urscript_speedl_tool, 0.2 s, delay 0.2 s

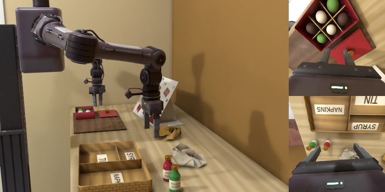R 23 386 1237, 0 100 0, -28 0 96, 110. L -309 483 2121, 0 100 0, 54 0 84, 44. Base. Camera 573, 0 20 98, 100 1 0

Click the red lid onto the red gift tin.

speedl(in_tool([0.002, 0.000, -0.001, 0.00, 0.00, 0.00]), a=5) # right
rq_move(0) # right
speedl(in_tool([-0.040, 0.092, 0.059, -0.02, -0.02, 0.00]), a=5) # left
rq_move(154) # left
set_base([0.000, 0.000, 0.00])
